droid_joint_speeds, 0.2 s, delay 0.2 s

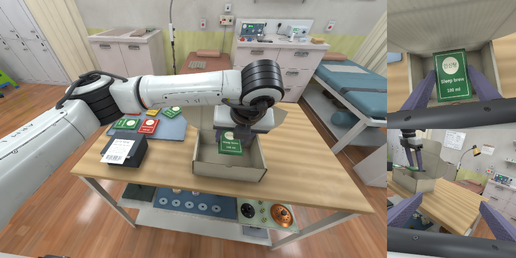R joints -41 23 70 107 -48 83 -82, 274 -465 950, 83 56 -7, 56 -82 13, 128. L joints 89 5 -81 94 -115 99 88, 489 -43 924, 40 2 -91, 6 -100 0, 72. Torso joints 294. Base. Head 11 43. Camera 151 16 1268, 72 14 -68, 19 -98 0

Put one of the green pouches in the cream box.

[0.00, 0.00, 0.00, 0.00, 0.00, 0.00, 0.00, 0.00, -0.26, 0.04, -0.24, 0.01, -0.27, -0.25, 0.06, 0.47, 0.000, 0.000, 0.000, 0.00, 0.00, 0.00]
